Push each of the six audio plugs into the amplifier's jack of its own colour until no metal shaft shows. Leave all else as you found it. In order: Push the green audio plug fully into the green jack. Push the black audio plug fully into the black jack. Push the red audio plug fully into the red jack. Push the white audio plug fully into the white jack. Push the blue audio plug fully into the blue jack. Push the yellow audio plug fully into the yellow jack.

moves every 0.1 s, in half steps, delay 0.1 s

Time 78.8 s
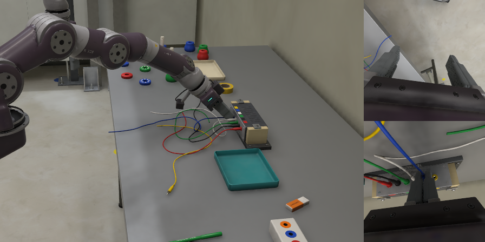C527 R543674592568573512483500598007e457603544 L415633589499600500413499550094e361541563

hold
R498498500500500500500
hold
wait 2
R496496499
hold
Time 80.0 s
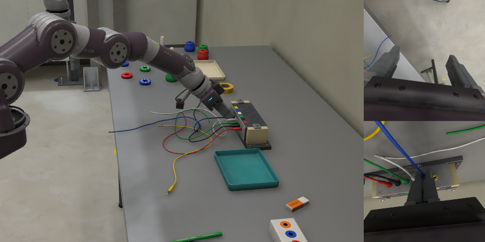C527 R543673593567573512483500598016e457603544 L416633589499600500413499550094e361541562

R493480496
R483462492502502498500
R470448469507510506500
R458448441511522517500
R451468415516540528500
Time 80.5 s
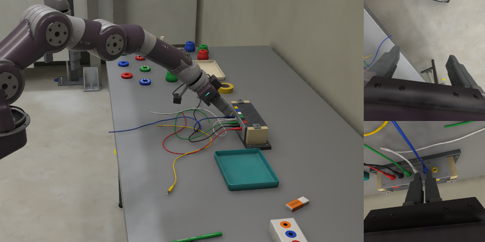C527 R538664586565575510491495599011e453589540 L416633589499600500413499550094e361541562

R450494401517554536500
R451506399515562542500
R453508406511568543525
R452506410505572540500
R450504411502574535500
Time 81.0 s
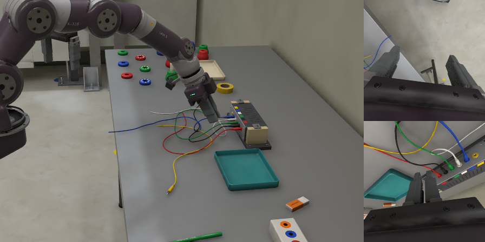C527 R527664563540592494543488589025e454578532 L416633589499600500413499550094e361541563

R452504412500578529500e526476483 Le502502500
R453502414497578522500e530466486 Le502504500
R453502416497578514500e524466483 Le500504500
R453502414494578507500e517472477 Le500506500
R454500412491576502500e512480474
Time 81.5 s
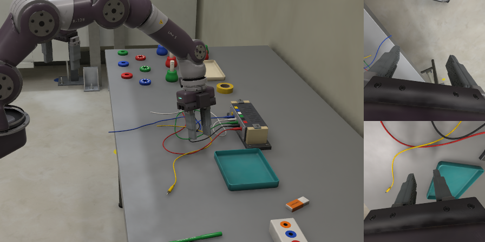C527 R514666538507597475595501532036e459569526 L416633589499600500413499550094e361542562

R453500408488574499500e510482472 Le502502500
R452502403484570499500e511484470 Le502504500
R450510401482566500500e513492468 Le500506500
R456534410484552500500e519510471
R463554428487536501500
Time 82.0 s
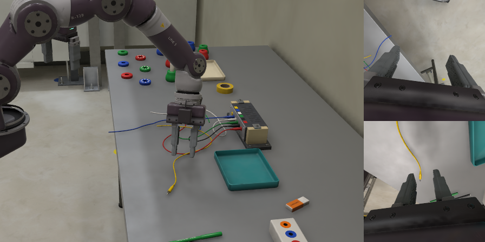C527 R503668516491593465597500476036e462567518 L416633589499600500413499550094e361542562

R477552456494518501500
R488538481
R493518492
hold
hold
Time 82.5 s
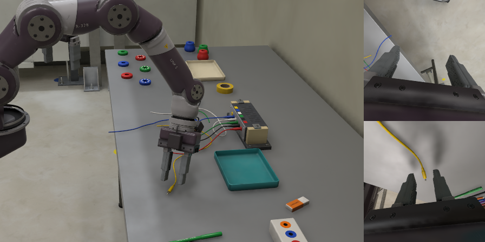C527 R499678508486592462594500465036e465572516 L416633589499600500413499550094e361542562

hold
R498498500498500500482
R495500495498502502500
R492500490496502501500
R492500488496502501500
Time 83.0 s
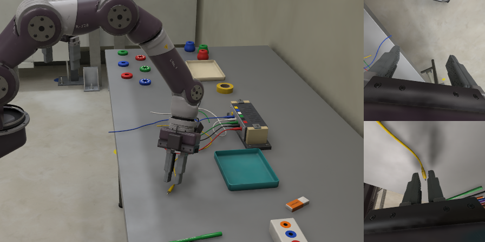C527 R499679506485591461593500464018e466572516 L416633589499600500413499550094e361542562

R493504492496502501500
R497508497
R498510500
R498508500
R498508500
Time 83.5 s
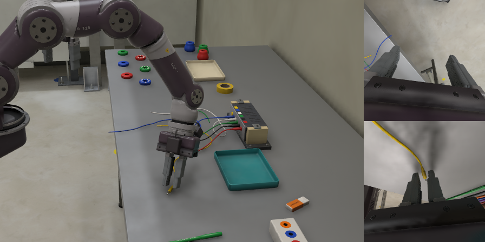C527 R498681506484590459593500463018e466574516 L416633589499600500413499550094e361542562

R498510500
R498510500
R498498500
hold
hold
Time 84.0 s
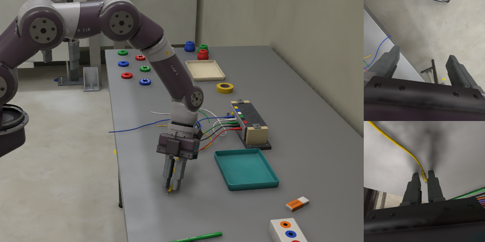C527 R498682506484590459593499463018e467575516 L416633589499600500413499550094e361543562

R496498499
hold
hold
R498500500
R498502500500500500482
hold
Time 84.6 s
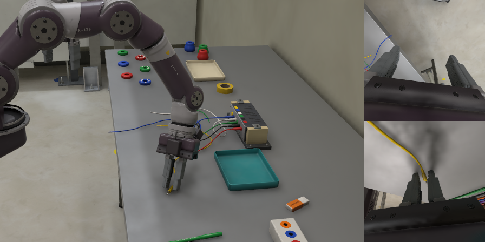C527 R498682506484590459593499463018e467575516 L416633589499600500413499550094e361542562

hold
hold
hold
hold
R500486502
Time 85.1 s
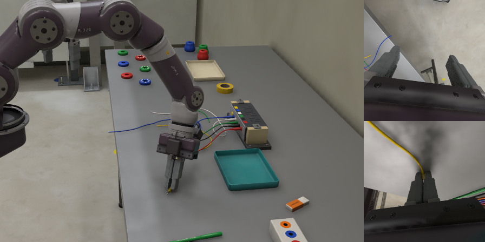C527 R498682506484590459593500463006e467575516 L416633589499600500413499550094e361542562

R502468509500498500500
R505438522504490501500
R509416533508480502500
R517418553514466503500
R527436572518452504500
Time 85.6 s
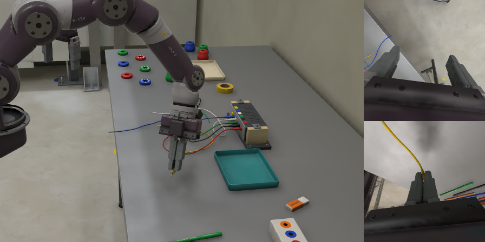C527 R502665515491593463598503483006e461564518 L415633589499600500413499550094e361542562

R533466583518442502500
R535490590518436500500
R535502590515434497500
R534502587513432495500
R530502585512430492500
